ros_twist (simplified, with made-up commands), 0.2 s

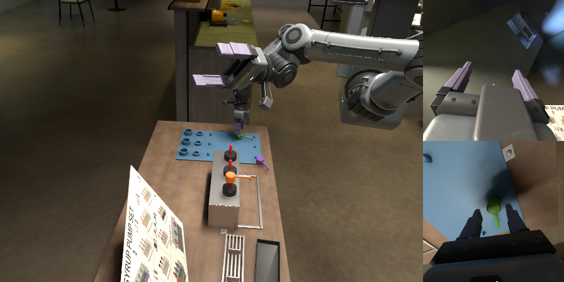R 504 -290 844, 0 0 -100, -5 -100 0, 54. L 434 584 1490, 64 74 22, 55 -25 -80, 94. Base. Camera 250 1270 1748, 21 -82 -53, -96 -26 3

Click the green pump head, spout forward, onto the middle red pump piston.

right_twist: {linear: {x: 0.004, y: 0.001, z: -0.076}, angular: {x: 0.00, y: 0.00, z: -0.04}}
right_gripper: {position: 0.054}
left_twist: {linear: {x: 0.000, y: 0.000, z: 0.000}, angular: {x: 0.00, y: 0.00, z: 0.00}}
left_gripper: {position: 0.094}
cmd_vel: {linear: {x: 0.000, y: 0.000}, angular: {z: 0.00}}
